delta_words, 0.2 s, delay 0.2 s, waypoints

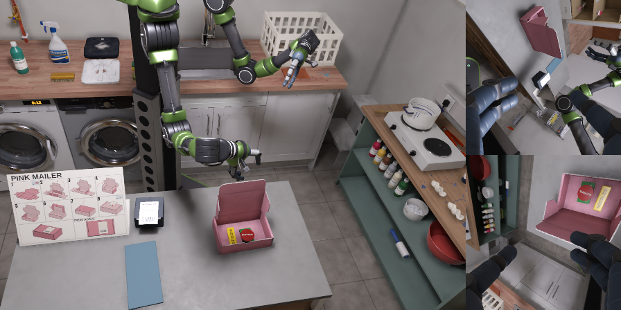R 146 939 882, 44 87 24, -76 50 -41, 62, tips 0 -40 145, 12 39 147, -12 39 147. L 311 832 1302, -37 67 -64, -23 -74 -64, 60, tips 0 40 146, 12 -38 147, -12 -38 147. Base. Camera 1354, 7 70 71, 100 -9 0

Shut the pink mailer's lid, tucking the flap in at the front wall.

R down 1 tipaway 0 open 1t500500500i500500500m500500500 L tipaway 1 close 1t500500500i500500500m500500500 B560552355
